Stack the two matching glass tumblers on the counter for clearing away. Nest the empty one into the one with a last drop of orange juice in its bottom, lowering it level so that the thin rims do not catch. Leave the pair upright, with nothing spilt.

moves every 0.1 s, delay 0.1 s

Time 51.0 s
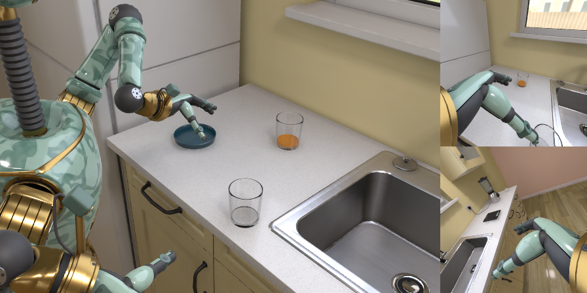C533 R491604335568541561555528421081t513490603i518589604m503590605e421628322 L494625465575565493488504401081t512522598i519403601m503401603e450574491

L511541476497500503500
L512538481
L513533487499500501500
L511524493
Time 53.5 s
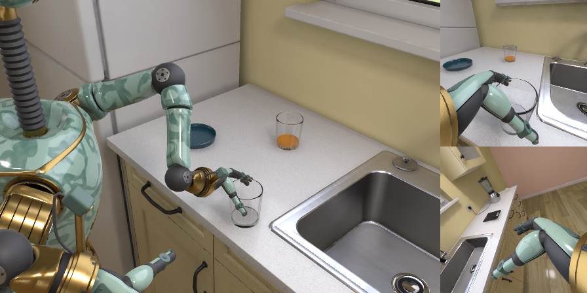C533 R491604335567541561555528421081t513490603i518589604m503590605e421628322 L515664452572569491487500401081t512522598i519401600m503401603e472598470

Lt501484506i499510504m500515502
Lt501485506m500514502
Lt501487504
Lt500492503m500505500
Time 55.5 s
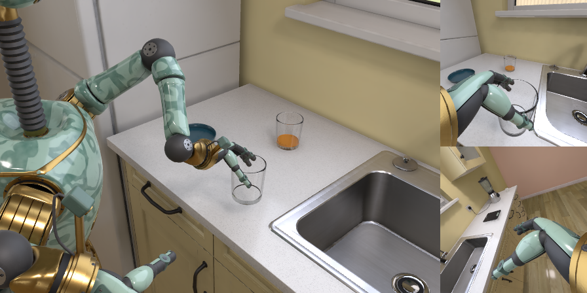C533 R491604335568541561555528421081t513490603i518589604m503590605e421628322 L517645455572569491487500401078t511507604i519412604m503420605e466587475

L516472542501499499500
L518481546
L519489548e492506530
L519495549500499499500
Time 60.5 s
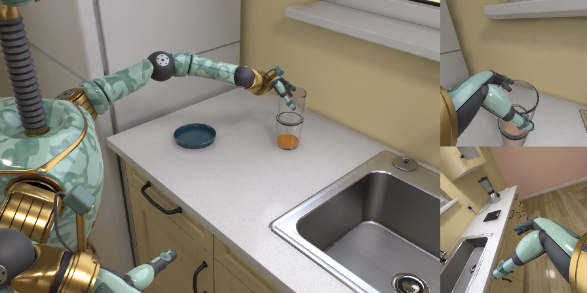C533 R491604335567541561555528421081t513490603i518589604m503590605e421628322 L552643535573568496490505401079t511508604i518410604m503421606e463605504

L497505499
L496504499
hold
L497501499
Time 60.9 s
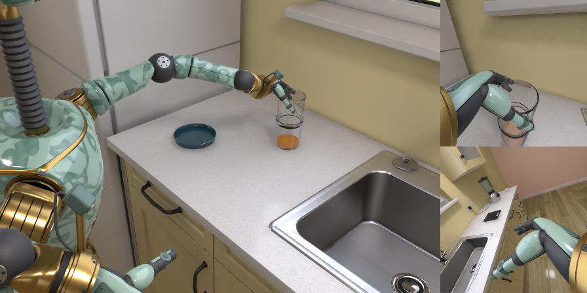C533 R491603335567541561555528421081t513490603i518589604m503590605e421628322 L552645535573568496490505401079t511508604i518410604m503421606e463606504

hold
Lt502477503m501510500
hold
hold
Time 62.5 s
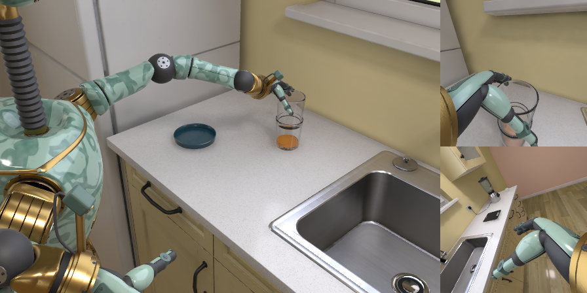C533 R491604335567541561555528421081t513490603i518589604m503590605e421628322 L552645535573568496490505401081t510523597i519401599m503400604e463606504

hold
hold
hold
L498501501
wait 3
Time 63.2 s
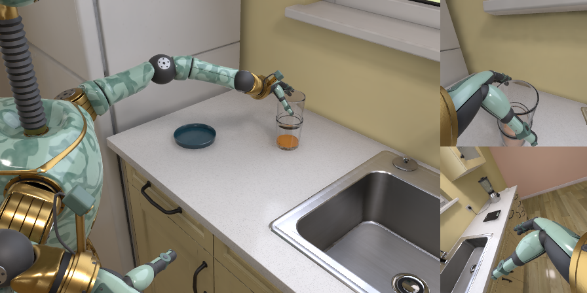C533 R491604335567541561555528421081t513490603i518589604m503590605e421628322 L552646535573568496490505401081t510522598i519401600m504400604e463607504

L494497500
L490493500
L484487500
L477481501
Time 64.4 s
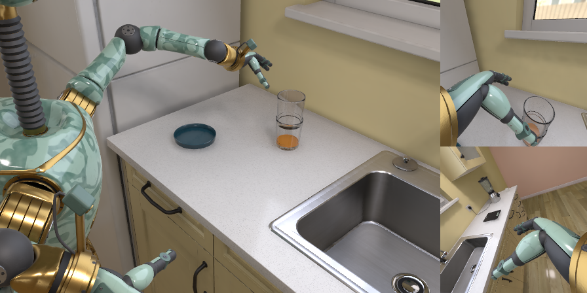C533 R491604335567541561555528421081t513490603i518589604m503590605e421628322 L534625536573568496490505401081t510522597i519401600m504400604e444592515

hold
hold
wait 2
L500500501
hold
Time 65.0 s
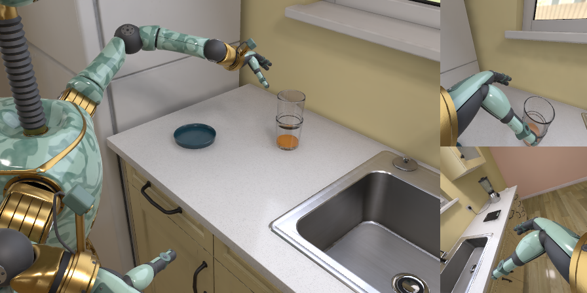C533 R491603335567541561555528421081t513490603i518589604m503590605e421628322 L534625536573568496490505401081t510522598i519401600m504400604e443592516

hold
hold
hold
hold
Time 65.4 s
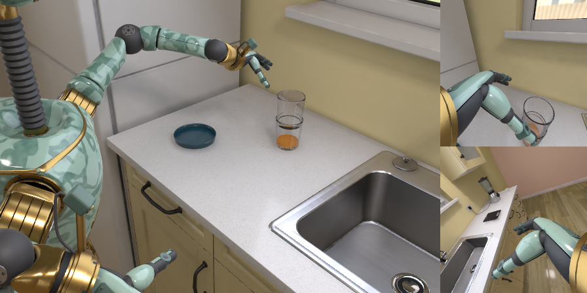C533 R491604335567541561555528421081t513490603i518589604m503590605e421628322 L534625536573568496490505401081t510522597i519401600m504400604e444592515

hold
hold
hold
hold
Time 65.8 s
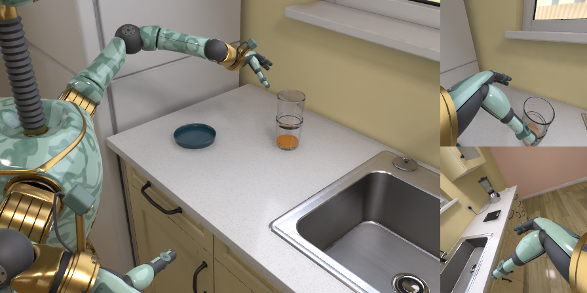C533 R491603335567541561555528421081t513490603i518589604m503590605e421628322 L534625536573568496490505401081t510522597i519401600m504400604e444592515

done
